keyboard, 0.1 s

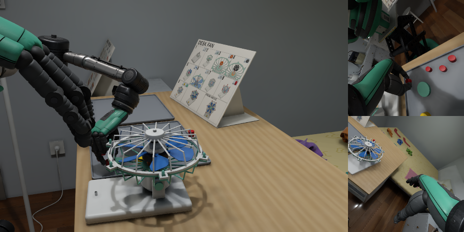R -150 121 273, 0 100 0, 92 0 40, 96, tips 15 -12 123, 21 106 124, 4 106 125, -13 107 122, -28 104 102. L -181 403 766, 10 98 -17, 85 0 53, 3, tips 15 -33 124, 16 -58 126, 7 -44 65, -10 -40 58, -21 -41 52. Base. Camera 442, 0 34 94, 100 1 0

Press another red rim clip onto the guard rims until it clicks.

L> a8 r17 w6 q6 x3
